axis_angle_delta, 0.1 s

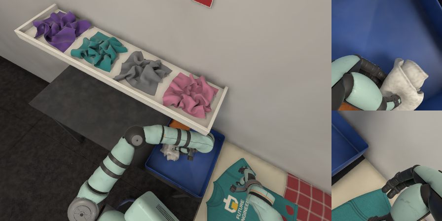R 531 -283 958, 0 0 -100, 100 -1 0, 43, tips 12 11 105, 17 67 105, 3 67 105. L 518 30 898, -21 81 -55, -15 53 83, 12, tips 14 -28 103, 18 -53 105, 3 -53 105. Base. Camera 246 61 1776, 45 12 -89, 46 -88 12

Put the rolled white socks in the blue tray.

right position: 0.0 0.0 0.0; gripper: 4.3; thumb: 0.0 0.0 0.0; index: 0.0 0.0 0.0; middle: 0.0 -0.1 0.0
left position: 0.2 -0.7 -1.9; rotation: 0.71 0.70 0.05 0.7; gripper: 0.0; thumb: 0.1 -1.4 -0.5; index: 0.0 0.9 -0.3; middle: 0.0 0.4 -0.2
base: 0.0 0.0 0.0
